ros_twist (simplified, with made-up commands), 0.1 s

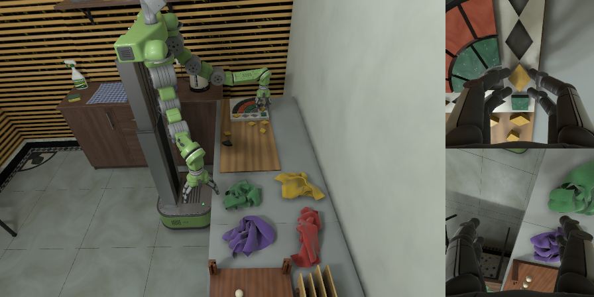R 244 -606 179, 0 0 -100, 96 28 0, 126, tips 18 -74 147, 18 74 147, -18 74 147, -18 -74 147. L 623 245 57, 0 -1 -100, 100 -3 0, 27, tips 19 20 146, 18 -22 147, -18 -21 147, -18 21 146. Base. Camera 403 -1346 1129, -4 74 -68, 100 0 -6

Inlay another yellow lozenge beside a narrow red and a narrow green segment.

right_twist: {linear: {x: 0.000, y: 0.000, z: 0.000}, angular: {x: 0.00, y: 0.00, z: 0.00}}
right_gripper: {position: 0.126}
right_thumb: {thumb_x: 0.000, thumb_y: 0.000, thumb_z: 0.000}
right_index: {index_x: 0.000, index_y: 0.000, index_z: 0.000}
right_middle: {middle_x: 0.000, middle_y: 0.000, middle_z: 0.000}
right_ring: {ring_x: 0.000, ring_y: 0.000, ring_z: 0.000}
left_twist: {linear: {x: -0.008, y: -0.079, z: 0.066}, angular: {x: 0.00, y: -0.02, z: 0.09}}
left_gripper: {position: 0.026}
left_thumb: {thumb_x: 0.000, thumb_y: 0.000, thumb_z: 0.000}
left_index: {index_x: 0.000, index_y: -0.010, index_z: 0.005}
left_middle: {middle_x: 0.000, middle_y: 0.000, middle_z: 0.000}
left_ring: {ring_x: 0.000, ring_y: 0.000, ring_z: 0.000}
cmd_vel: {linear: {x: 0.000, y: 0.000}, angular: {z: 0.00}}
